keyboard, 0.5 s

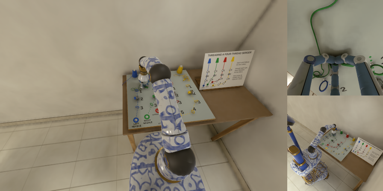R 0 674 644, -1 100 0, 66 1 -75, 0, tips 0 -7 134, 6 3 133, -8 4 134. Base. Head -6 51. Camera 1456, 0 78 62, 100 0 0

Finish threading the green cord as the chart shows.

> a1 w16
